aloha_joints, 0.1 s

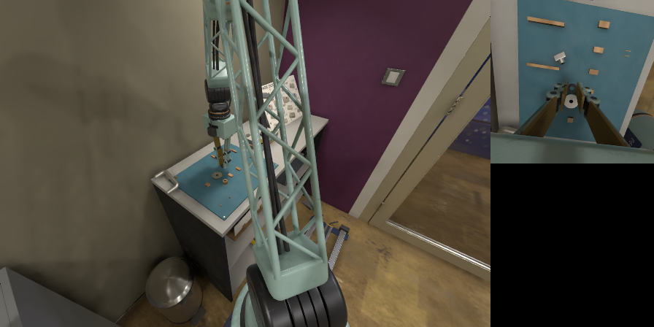R joints 36 27 121 1 33 53, 538 -360 53, 0 2 -100, -100 0 0, 23. Torso joints 46. Head -53 39. Camera 31 141 618, 46 -62 -63, -80 -60 0
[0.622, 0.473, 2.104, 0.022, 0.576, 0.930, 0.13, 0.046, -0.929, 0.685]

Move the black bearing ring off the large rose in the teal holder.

[0.626, 0.490, 2.109, 0.003, 0.541, 0.942, 0.11, 0.046, -0.928, 0.683]
